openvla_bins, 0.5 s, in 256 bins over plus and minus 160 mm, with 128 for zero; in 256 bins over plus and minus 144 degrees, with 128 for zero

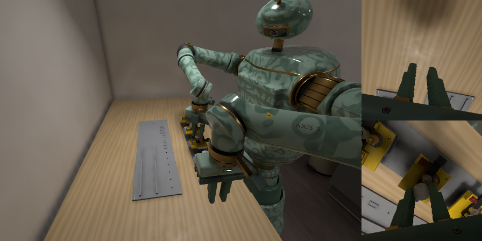R 76 62 754, -1 89 46, 86 24 -44, 23. L 88 182 406, -2 88 47, -98 7 -16, 18. Base. Camera 495, 1 -88 -47

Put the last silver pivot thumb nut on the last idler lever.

128 130 129 128 133 131 30 128 128 128 128 128 128 43 128 128 128
